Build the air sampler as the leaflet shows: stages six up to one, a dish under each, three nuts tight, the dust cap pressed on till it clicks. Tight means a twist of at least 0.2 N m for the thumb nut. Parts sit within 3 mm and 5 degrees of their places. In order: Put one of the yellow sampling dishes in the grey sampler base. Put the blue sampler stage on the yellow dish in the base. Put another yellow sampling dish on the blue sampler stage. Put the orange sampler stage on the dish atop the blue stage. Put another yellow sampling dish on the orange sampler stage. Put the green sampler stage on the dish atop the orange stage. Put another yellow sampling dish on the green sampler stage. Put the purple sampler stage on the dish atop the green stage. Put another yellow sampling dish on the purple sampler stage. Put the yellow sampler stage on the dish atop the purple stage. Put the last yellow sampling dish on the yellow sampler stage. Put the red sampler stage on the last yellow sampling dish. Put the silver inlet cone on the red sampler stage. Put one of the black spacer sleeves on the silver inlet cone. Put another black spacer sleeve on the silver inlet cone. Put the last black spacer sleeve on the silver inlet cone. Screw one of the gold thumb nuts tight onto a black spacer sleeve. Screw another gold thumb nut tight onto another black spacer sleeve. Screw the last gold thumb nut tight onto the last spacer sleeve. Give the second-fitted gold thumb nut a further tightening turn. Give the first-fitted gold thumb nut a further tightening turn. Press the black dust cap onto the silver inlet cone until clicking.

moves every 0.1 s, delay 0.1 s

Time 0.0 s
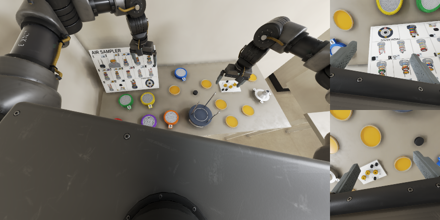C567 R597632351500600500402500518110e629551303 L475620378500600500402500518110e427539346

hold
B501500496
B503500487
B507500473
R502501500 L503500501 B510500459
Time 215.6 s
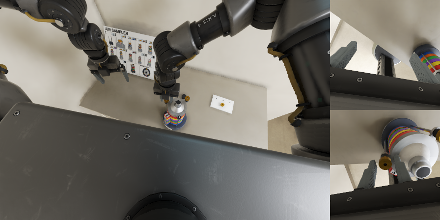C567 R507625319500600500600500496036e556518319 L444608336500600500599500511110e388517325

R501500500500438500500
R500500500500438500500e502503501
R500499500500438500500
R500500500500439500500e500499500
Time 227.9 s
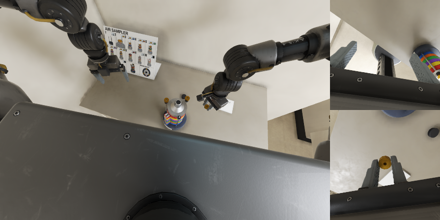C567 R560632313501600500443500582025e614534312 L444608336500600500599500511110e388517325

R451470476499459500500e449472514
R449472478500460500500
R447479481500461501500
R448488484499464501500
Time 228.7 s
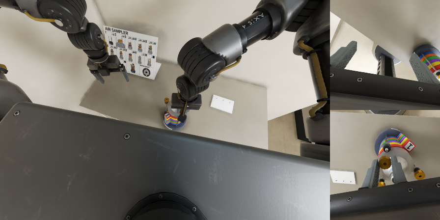C567 R524618300501600500400501503025e575520320 L444608336500600500599500511110e388517325

hold
hold
hold
R499500499
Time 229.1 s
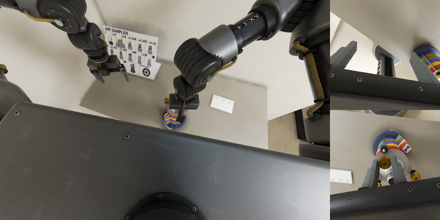C567 R523618300500600500400500500025e572520320 L444608336500600500599500511110e388517325

R499501497
R500502496
R501502495
R501503494
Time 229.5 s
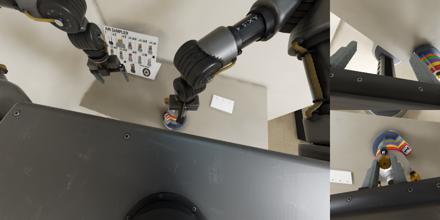C567 R523619299501600500400501501025e572520320 L444608336500600500599500511110e388517325

R501503494
R500504495
R500505497
R500506498
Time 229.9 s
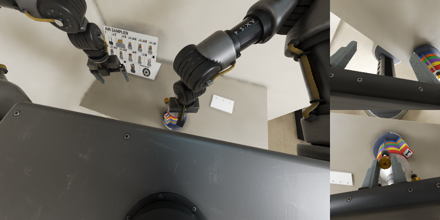C567 R523620297501600500400501501025e571521321 L444608336500600500599500511110e388517325

R500506499
R500506500
R500506500
R500505500
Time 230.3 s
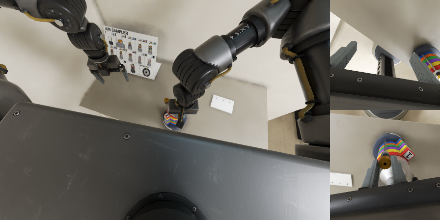C567 R523623297501600500400501501025e570524321 L444608336500600500599500511110e388517325

R500503500
R500500500
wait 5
R500500500500504500500
R500500500500522500500
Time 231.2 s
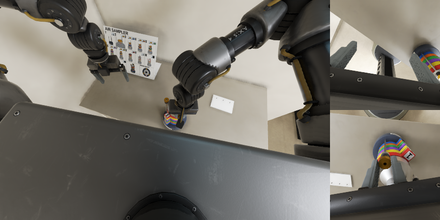C567 R523624297501600500400501501025e570525321 L444608336500600500599500511110e388517325

R500500500500542500500
R500500500500555500500
R500500500500558500500
R500500500501558500500e499499500
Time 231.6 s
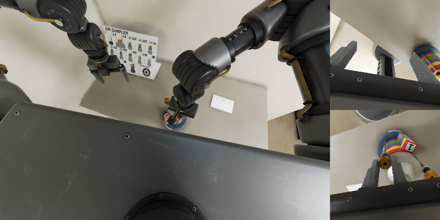C567 R523624297500600500411501546025e571526322 L444608336500600500599500511110e388517325

R500500500501558500500
R500500500500558500500
R500500501500558500500
R500500501500558500500
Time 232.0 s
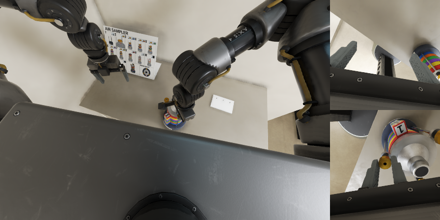C567 R523624297500600500470500595025e571526322 L444608336500600500599500511110e388517325

R500500501501558500500e499499500
R500500501501558500500
R500500501500558500500
R501500501500558500500
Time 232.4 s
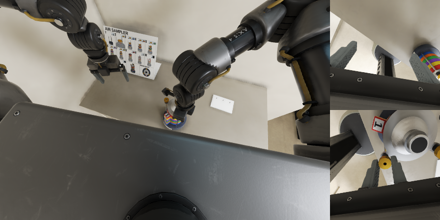C567 R523624297500600500546500589025e571527322 L444608336500600500599500511110e388517325

R501500501500558500500e499499499
R501500501500558500500
R501500500500558499500
R501500500500558499500
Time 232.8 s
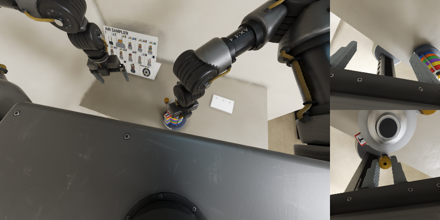C567 R523624297500600500596500530025e572527322 L444608336500600500599500511110e388517325

R501500500500558500500
R501500500500558500500
R501500500500557499500e498499500
R501500500500558499500
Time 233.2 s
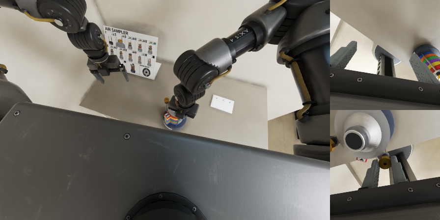C567 R524624297500600500588500453025e572528322 L444608336500600500599500511110e388517325

R501500500500558499500
R501500500500558500500
R501500500500558500500e499499499
R501500500500557500500
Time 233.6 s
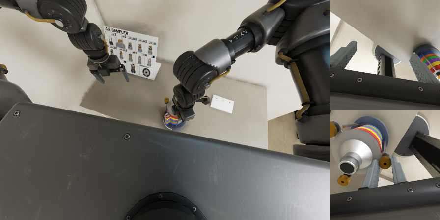C567 R524624297500600500528500404025e572529322 L444608336500600500599500511110e388517325

R500500500500558500500
R500500500500559500500
R500500500500555500514
R500500500500537500511
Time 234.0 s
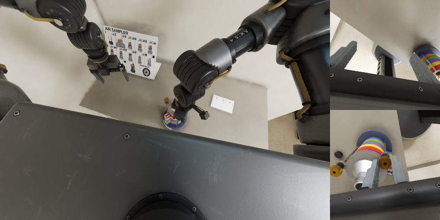C567 R524624297500600500453500412025e572528322 L444607336500600500599500511110e388517325

hold
hold
R500500499500496500500
R500500499500477500500
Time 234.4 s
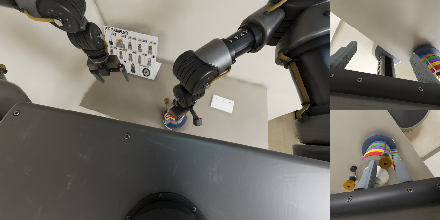C567 R523624297500600500427500432036e572529322 L444607336500600500599500511110e388517325

R500500500500455500500e499497500
R500500500500442500500
R500500500500439500500
R500500500500438500500
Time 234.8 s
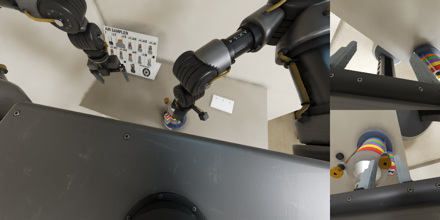C567 R523624297500600500468500405036e572529322 L444608336500600500599500511110e388517325

R500500500500438500500e498497499
R501500500500439500500
R501500500500438500500
R500500500500439500500
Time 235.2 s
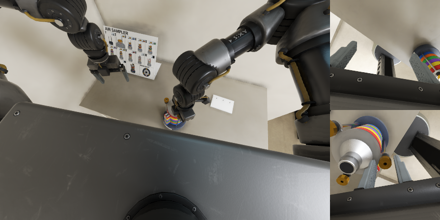C567 R523624297500600500539500408036e571528322 L444608336500600500599500511110e388517325

R500500500500439500500
R500500500500439500500e499497500
R500500500500438500500
R500500500500438500500
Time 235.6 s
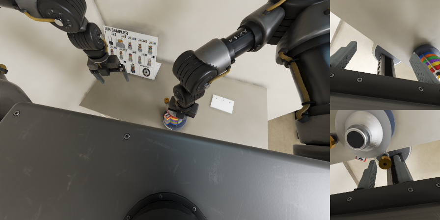C567 R523624297500600500597500477036e572528322 L444608336500600500599500511110e388517325

R500501499500439500500
R500500499500439500500e499498500
R500500500500439500500
R500500500500439500500
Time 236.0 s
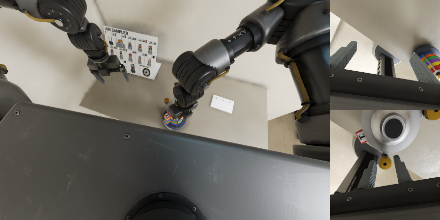C567 R523624297500600500582500557036e571528322 L444608336500600500599500511110e388517325

R500500500500439500500e500498500
R500500500500439500500
R501500500500439500500
R501500500499439500500e502498500
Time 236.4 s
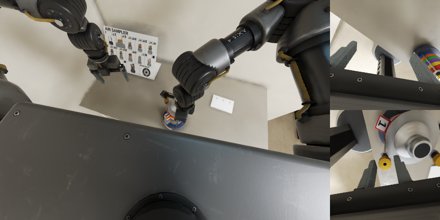C567 R523624297500600500513500599036e570527322 L444608336500600500599500511110e388517325

R500500500499439500500
R500500500500438500500
R500500499500438501500
R500500500500438500500e500498500
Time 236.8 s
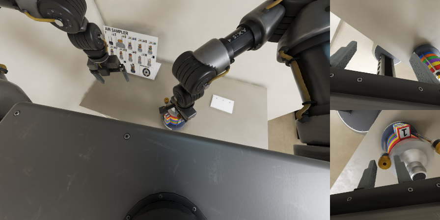C567 R523624297500600500435500576036e570526322 L444608336500600500599500511110e388517325

R500500500500439500500
R500500500500439500500
R500500500500443500500e500498500
R500500500500461500500
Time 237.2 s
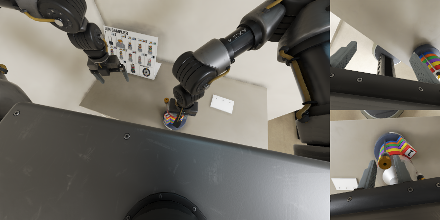C567 R523624297500600500400500504036e571526322 L444608336500600500599500511110e388517325

hold
hold
hold
R501500500500500500464
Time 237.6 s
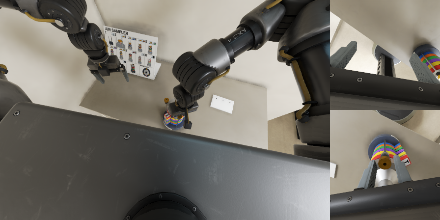C567 R523625297500600500405500470036e570526322 L444608336500600500599500511110e388517325

hold
hold
hold
R500500500500504500500
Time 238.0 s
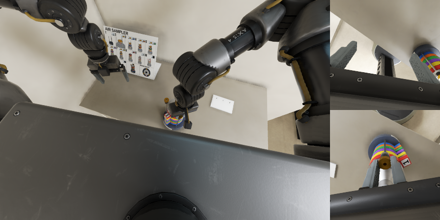C567 R523625297500600500405500470023e571526322 L444608336500600500599500511110e388517325

R500500500500523500500
R500500500500545500500
R500500500500558500500
R500500500500560500500e500499500
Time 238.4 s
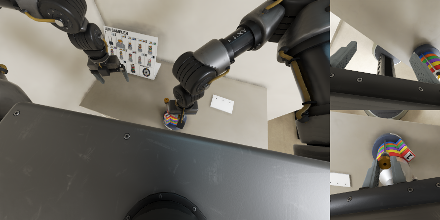C567 R523625297500600500400500499023e571526322 L444608336500600500599500511110e388517325

R500500500500561500500
R500500500500561500500
R500500500500561500500
R500500500500562500500
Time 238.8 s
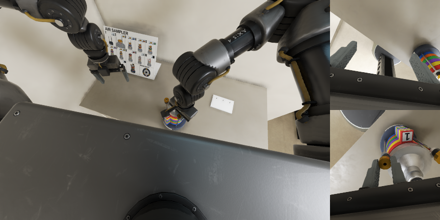C567 R523625297500600500439500579023e571527322 L444608336500600500599500511110e388517325

R500500500500562500500e500500500
R500500500500561500500
R500500500500561500500
R500500500500562500500
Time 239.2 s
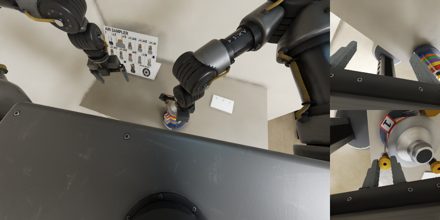C567 R523625297500600500518500598023e571527322 L444608336500600500599500511110e388517325

R500500500500562500500e500500500
R500500500500561500500
R500500500500561500500
R500500500500561500500
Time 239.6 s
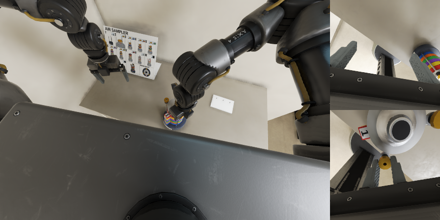C567 R523624297500600500585500553023e571528322 L444608336500600500599500511110e388517325

R500500501500561500500e500500500
R500500501500562500500
R500500501500561500500
R500500501500562500500
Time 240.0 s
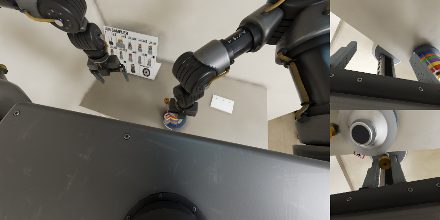C567 R523625297500600500596500473023e571528322 L444608336500600500599500511110e388517325

R501500501500562500500e501499500
R501500500500562500500
R501500500500561500500
R501500500500561500500
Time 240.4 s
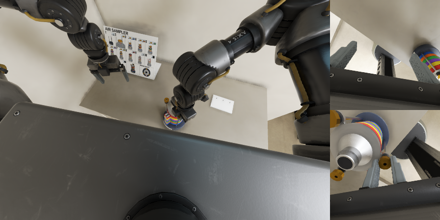C567 R523625297500600500544500410023e572529322 L444608336500600500599500511110e388517325

R501500500500561500500
R501500500500561500500e498500499
R501500500500562500500
R501500500500557500515
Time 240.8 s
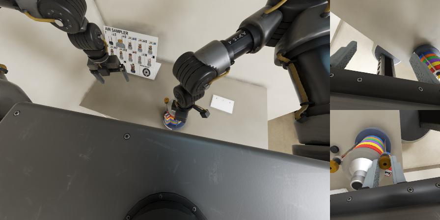C567 R523625297500600500463500407023e572530322 L444608336500600500599500511110e388517325

R501500500500538500513
hold
R500500500500503500500
R499500500500496500500
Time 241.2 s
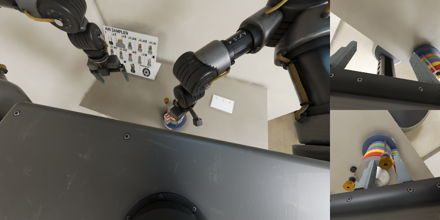C567 R524625297500600500427500432036e572530322 L444608336500600500599500511110e388517325

R499500499500477500500
R500500499500455500500
R500500500500442500500e500497500
R500500500500439500500
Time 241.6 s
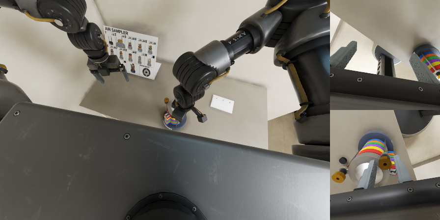C567 R524625297500600500458500409036e572530322 L444608336500600500599500511110e388517325

R500500500500439500500
R500500500500438500500
R500500500500438500500e497497499
R501500500500439500500
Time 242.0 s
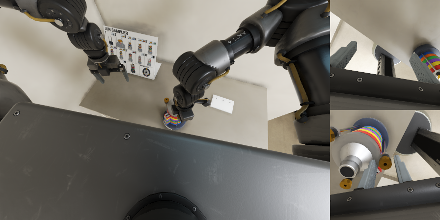C567 R523625297500600500529500404036e572530322 L444608336500600500599500511110e388517325

R501500500500439500500
R500500500500439500500
R500499500500439500500
R500499499500439500500e497496499
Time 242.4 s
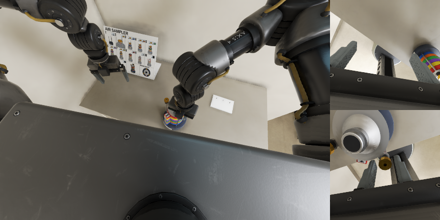C567 R523625297500600500594500467036e572529322 L444608336500600500599500511110e388517325

R500500500500438500500
R500500500500439500500
R500500500500438500500
R501500499500439501500
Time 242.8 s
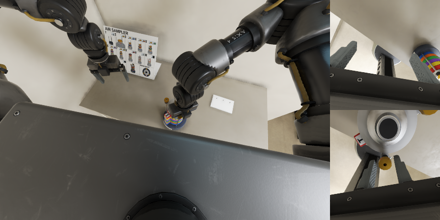C567 R523625297501600500588500548036e571528322 L444608336500600500599500511110e388517325

R501500499500439501500e500497499
R500500500500439500500
R500500500500438500500
R500500500500438500500
